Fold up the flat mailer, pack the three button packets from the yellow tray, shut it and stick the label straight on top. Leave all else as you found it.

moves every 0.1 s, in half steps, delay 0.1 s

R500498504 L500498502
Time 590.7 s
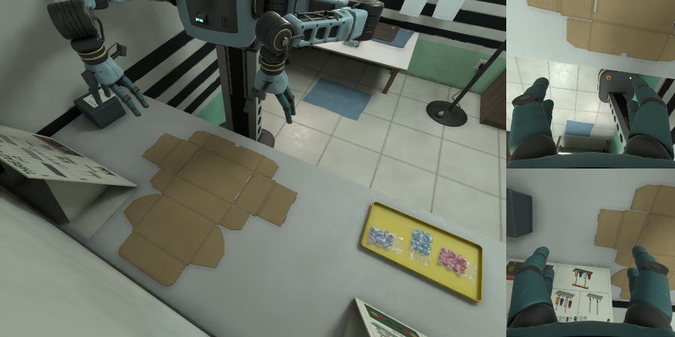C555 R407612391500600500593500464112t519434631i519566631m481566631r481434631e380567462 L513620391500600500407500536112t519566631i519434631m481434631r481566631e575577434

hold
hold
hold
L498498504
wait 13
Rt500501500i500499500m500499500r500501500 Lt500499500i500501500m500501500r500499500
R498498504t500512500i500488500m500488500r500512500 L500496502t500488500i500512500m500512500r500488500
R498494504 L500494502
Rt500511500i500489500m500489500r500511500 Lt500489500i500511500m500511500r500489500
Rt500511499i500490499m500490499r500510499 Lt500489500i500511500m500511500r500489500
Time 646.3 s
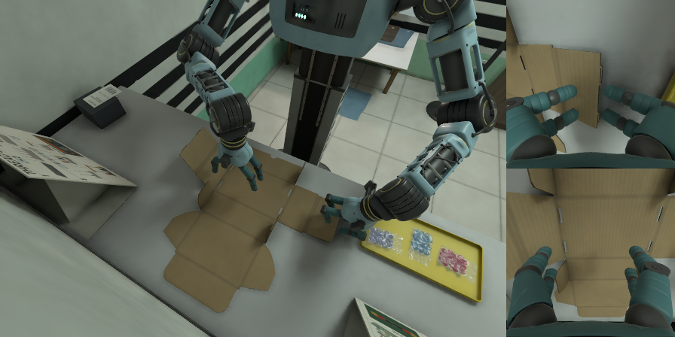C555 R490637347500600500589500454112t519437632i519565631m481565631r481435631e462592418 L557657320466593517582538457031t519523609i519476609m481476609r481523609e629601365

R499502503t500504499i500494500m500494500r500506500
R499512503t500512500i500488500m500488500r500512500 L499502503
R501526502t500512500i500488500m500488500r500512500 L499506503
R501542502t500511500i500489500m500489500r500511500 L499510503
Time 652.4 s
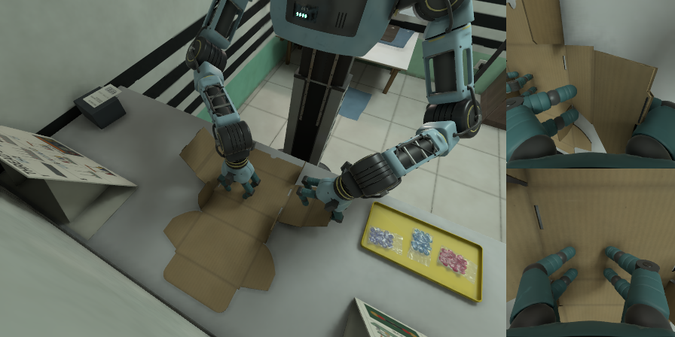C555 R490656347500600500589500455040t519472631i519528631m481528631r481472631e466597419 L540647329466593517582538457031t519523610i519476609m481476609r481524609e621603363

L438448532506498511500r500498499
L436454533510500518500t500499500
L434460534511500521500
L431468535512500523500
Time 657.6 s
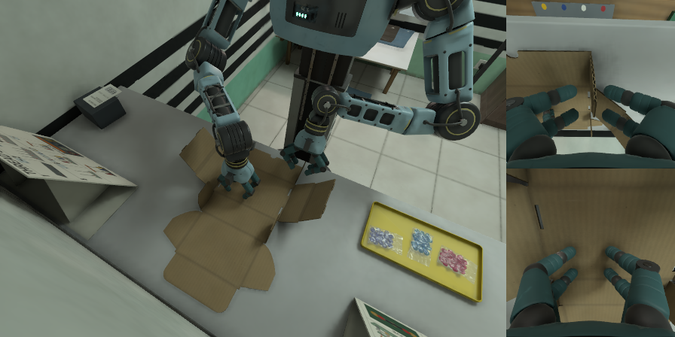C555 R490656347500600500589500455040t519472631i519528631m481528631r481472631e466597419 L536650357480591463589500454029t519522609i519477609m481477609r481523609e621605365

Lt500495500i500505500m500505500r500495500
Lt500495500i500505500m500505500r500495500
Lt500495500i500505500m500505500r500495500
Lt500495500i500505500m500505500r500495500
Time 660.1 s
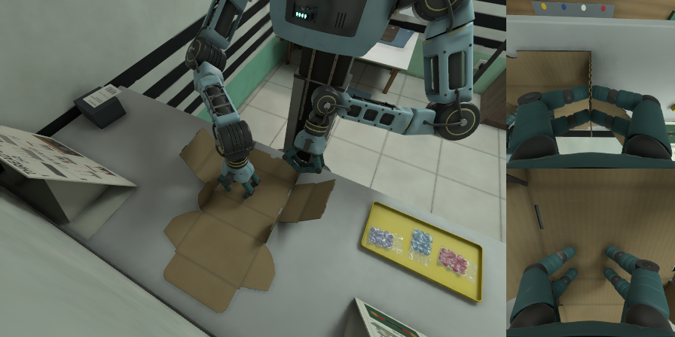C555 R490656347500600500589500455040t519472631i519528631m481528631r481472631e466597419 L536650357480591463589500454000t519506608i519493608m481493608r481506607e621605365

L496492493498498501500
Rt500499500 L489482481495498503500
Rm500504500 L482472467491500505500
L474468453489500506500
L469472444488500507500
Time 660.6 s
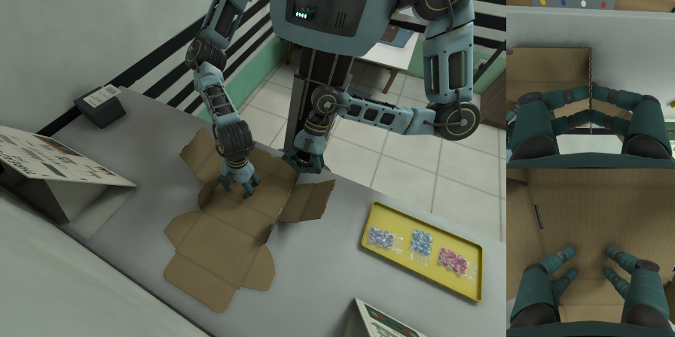C555 R490656347500600500589500455040t519472631i519528631m481529631r481472631e466597419 L534648354479589460589500454000t519506608i519493608m481494608r481504607e621604364

Rr500499500 L464476438488500507500
Rm500502500 L463490436488498507500
Rm500501501 L462502434488500507500
Ri500502501 L465516435488500507500
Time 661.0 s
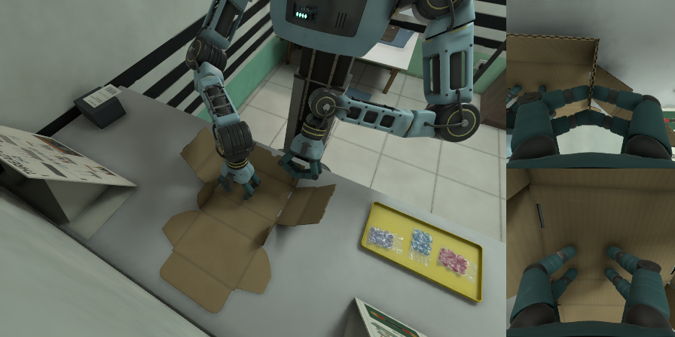C555 R490656346500600500589500454041t519472631i519530631m481530631r481472631e466597419 L530645346477587456589500454000t519506608i519493608m481494608r481504606e618604362

Ri500501501m500500501r500500501 L467528438488500507500
L475538450489500506500
Rm500499501 L485542467
Ri500500501 L493538483
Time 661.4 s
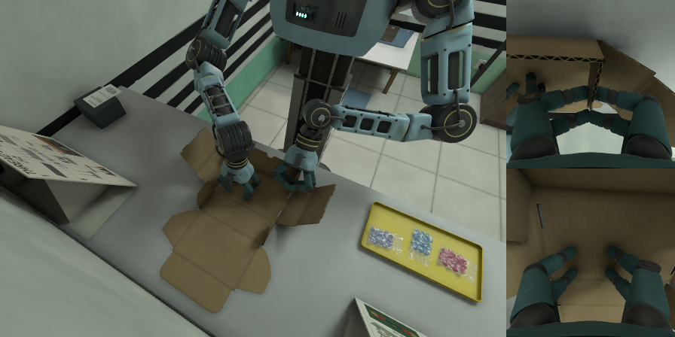C555 R490656346500600499589500455041t518472631i519530631m481530631r481472631e466597419 L525647336474583451589501454000t518506607i519493607m481494608r481504606e615604361

Rm500498500 L497530495
hold
Rt500498501
Ri500499500
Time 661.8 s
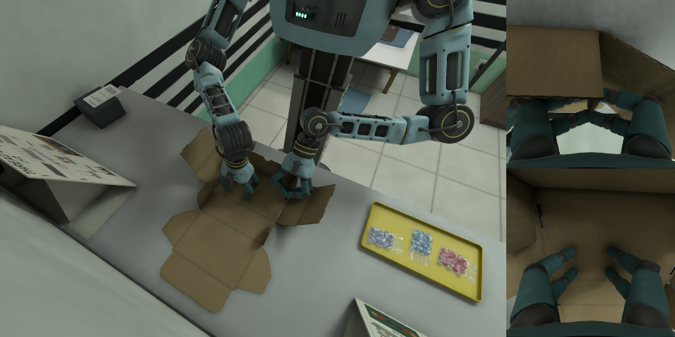C555 R490656346500600499589500455041t518472631i519530631m481530631r481471631e466597419 L524649334473582450589501454000t518506607i519493607m481494608r481504606e615604361

Rm500497500r500501500
hold
L504512507t500495497i500507495m500507494r500495495
Ri500498501m500496500 L506504511t500500499i500499500m500501500r500501500
L508490514t500502500i500498500m500498500r500502500
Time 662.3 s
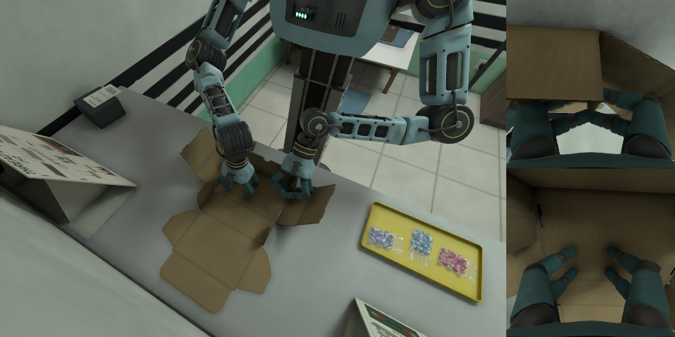C555 R490656346500600500589500455041t518472631i519529631m481530631r481471631e466597419 L524650334473582450589501454000t518506607i519493607m481494608r481504606e615604361

Ri500498500 L509466516499498498500t500504500i500496500m500496500r500503500
Ri500498500r500502500 L506440519504500498500t500511501i500490501m500489500r500510501
Rm500496499 L502418524511500494500t500522504i500478505m500481503r500520505
R497510506i500498500 L492418527521500489500t500523509i500477510m500477509r500525510
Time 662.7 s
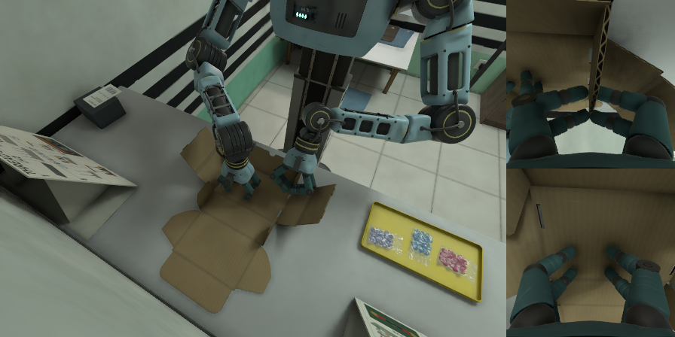C555 R490656346500600500589500455041t518472631i519529631m481529631r481471631e466597419 L525644337474583451589501454012t518514607i519486608m481487609r481511607e615603360

R497490506m500495499r500503500 L479438528532500483500t500516509i500484509m500482508
R494460506500500500500i500497500m500498500 L464464526540500478500i500492505r500512506
R488424502m500501500 L455486527544500476500t500503502i500497502
R470396496t500500499i500499500m500503501r500499500 L453496526546500475500
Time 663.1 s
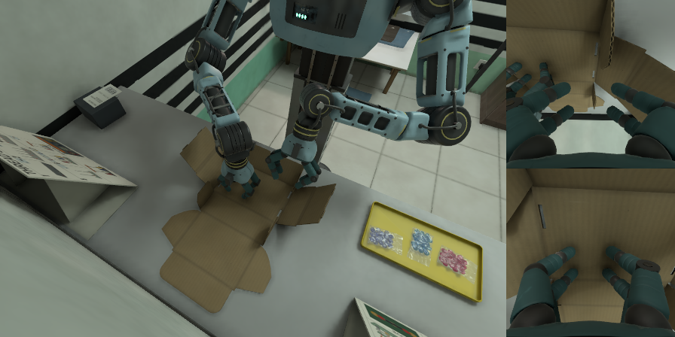C555 R490654347500600501589500455041t518471632i519527631m481525630r481473631e465596419 L522636341481592465589501454051t518534617i519467617m481467617r481533617e605602357

R448390487t500501499i500501500 L453504526546500475500
R426404481498500501500 L455508522545500478500
R407428475496500502500 L458508518541500480500
R404460475495500503500 L466508516533500485500
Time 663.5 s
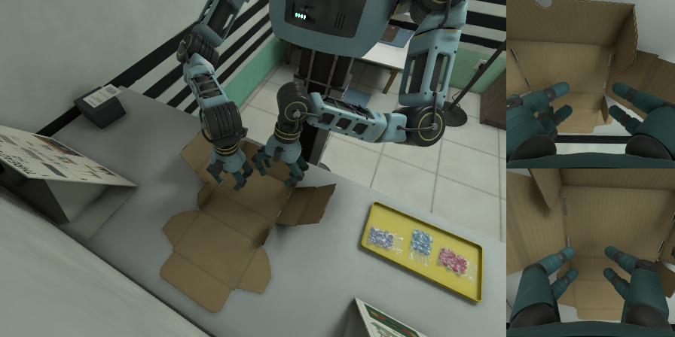C555 R483640345500600500589500454040t518472631i519527631m481528631r481472631e461592418 L516636344493599485589500454052t519534617i519466617m481466617r481534617e594601357

R416490480493500504500 L479504511521500489500
R439508488493500504500
R465512494
hold
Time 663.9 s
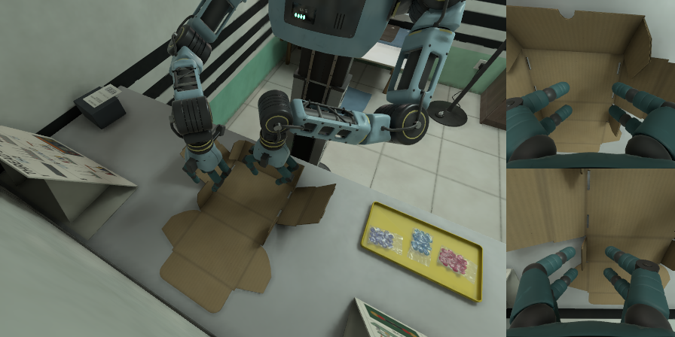C555 R470636341499600497589500454040t518472631i519528631m481528631r481472631e457588418 L512637346500600500589500454052t519534617i519466617m481466617r481534617e586600357

hold
hold
hold
hold
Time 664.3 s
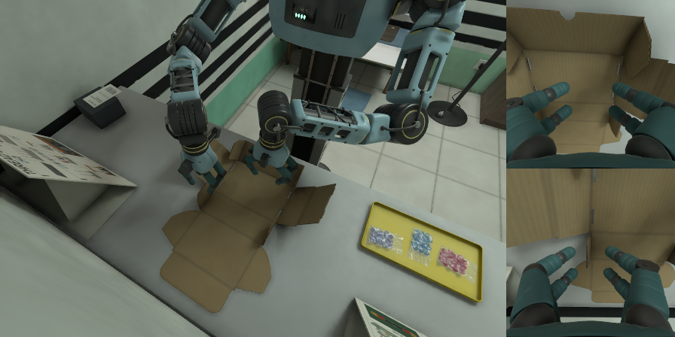C555 R468637341498600496589500455040t518472631i519528631m481528631r481472631e457588419 L512637346500600500589500454052t519534617i519466617m481466617r481534617e585600357

hold
hold
R505498502 L504498503
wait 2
L504500503
hold
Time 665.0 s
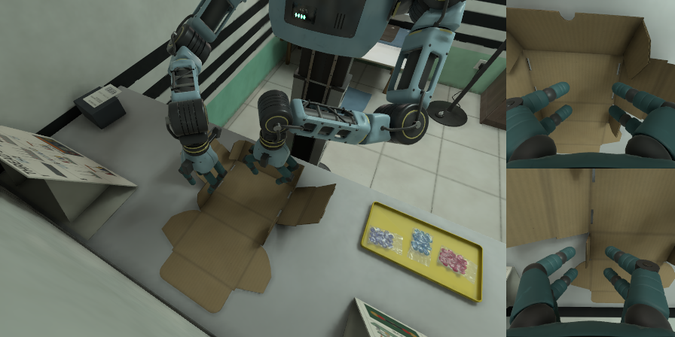C555 R468637341498600496589500455040t518472631i519528631m481528631r481472631e457588419 L512637347500600500589500454052t519534617i519466617m481466617r481534617e586600357

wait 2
R501514502 L496518502500502500500
R499528503500502500500 L491538500500504500500
R499542503500504500500 L486564499500506500500
R497546504498506501500 L481580499499506503500
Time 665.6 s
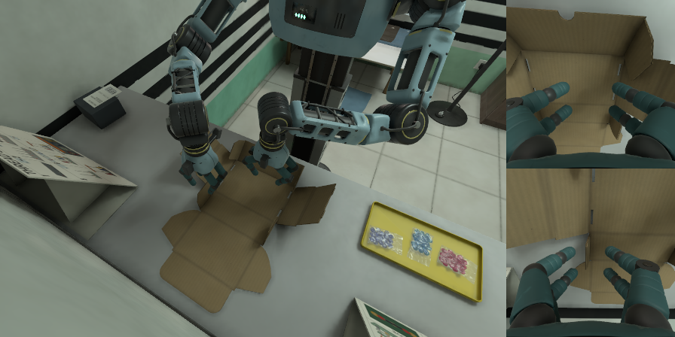C555 R468638341498600496589500454040t518472631i519528631m481528631r481472631e457588419 L512639347500600500589500454052t519534617i519466617m481466617r481534617e586600358

R497548504498506501500 L484582500499506503500
R497546504498506501500 L488576500
R499532503 L494564501
L498556501
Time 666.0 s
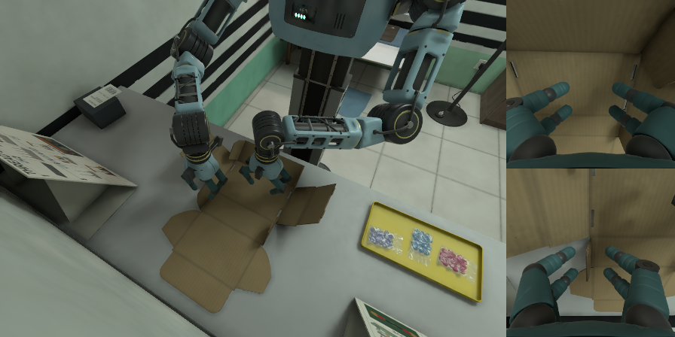C555 R468646341498600495588500452040t518472631i519528631m481528631r481472631e458591419 L509651346500600500587500451052t519534617i519466617m481466617r481534617e584602360

L501548502
L501542502
L501530502
L501518502
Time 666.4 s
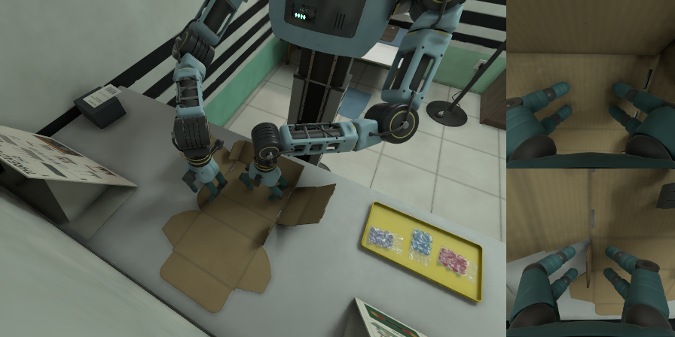C555 R467648341497600495587500451040t518472631i519528631m481528631r481472631e459591420 L508660346500600500587500451052t519534617i519466617m481466617r481534617e584603362

hold
hold
Lm500499500
R500500500 L501516502500500500500t500501501r500501501
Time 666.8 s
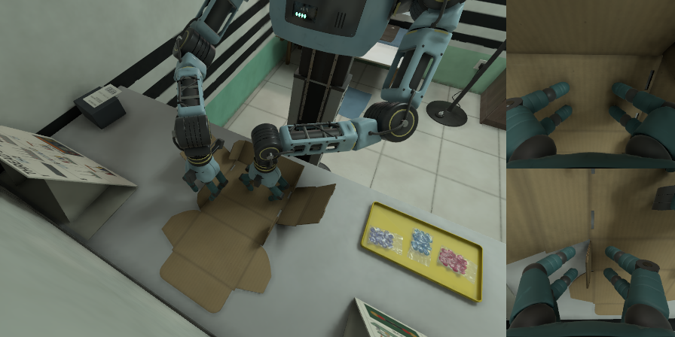C555 R468648341497600495587500451040t518472631i519528631m481528631r481472631e459591419 L508660346500600500587500451052t519534617i519466617m481466617r481534617e583603362

Rm500492500r500508500 Li500499501
Rm500489499r500510499
Rm500487497r500513497
Rm500487496r500513496
Rm500487496r500513496 Lt500501501m500498501
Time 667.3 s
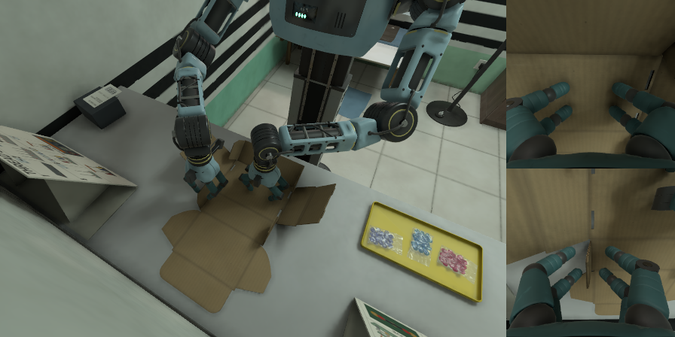C555 R468648341497600495587500451040t518472631i519528631m481519631r481481630e459591420 L508660346500600500587500451052t519534617i519466617m481466617r481534617e583603362

Rm500488495r500512495 Lr500501501
Rm500488494r500512494 Li500498501
Rm500488494r500512494
Rm500488494r500512494
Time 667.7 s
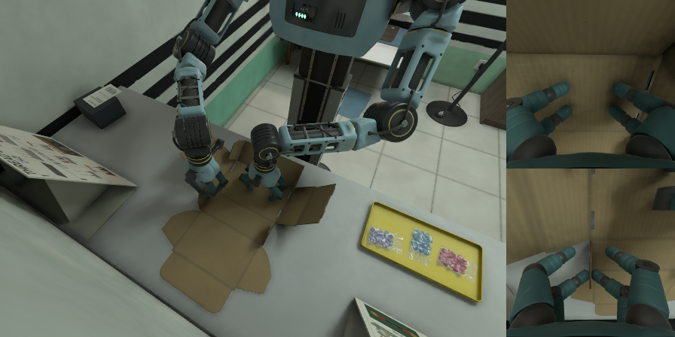C555 R468648341497600495587500451040t518472631i519528631m481507626r481493626e459591420 L508660346500600500587500451052t519534617i519466617m481466617r481534617e583603362

hold
Rm500489494
Li500498502r500502501
Lm500497502
Lt500502501i500497502
hold
hold
hold
R499500498
R498500496 Lm500496501
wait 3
R506488511 Li500496501
R512480523 Li500496502
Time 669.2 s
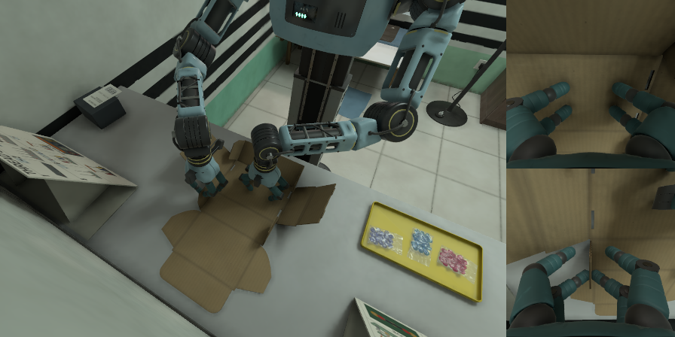C555 R468648341497600495587500451040t518472631i519528631m481507626r481493626e459591419 L508660346500600500587500451052t519534617i519466617m481466617r481534617e583603362

R520474537
R525474546 Lt500502502
R529480553
R531488556
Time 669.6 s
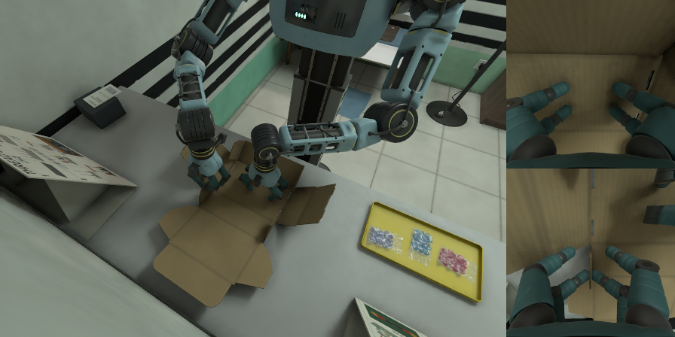C555 R470645345497600495587500451040t518472631i519528631m481507626r481492626e457593423 L508660346500600500587500451052t519534617i519466617m481466617r481534617e583603362

R532498555e482512537
R534506554 Lr500502501
R533516553 Lm500497501
R532526551
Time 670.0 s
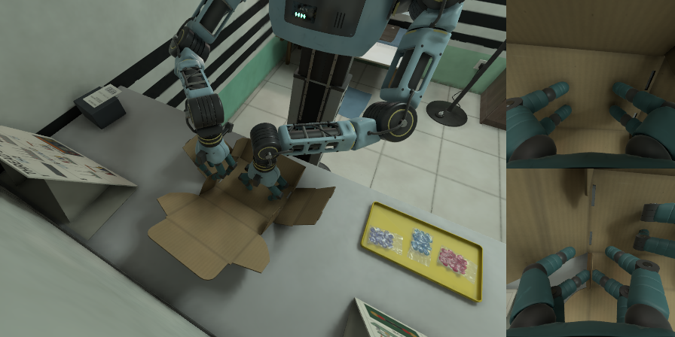C555 R474644353497600494587500451040t518472631i519528631m481507626r481492626e454595429 L508660347500600500587500450054t519535617i519465618m481465618r481535617e583603362

R526534543
R520540532
R513534520
Lt500502501
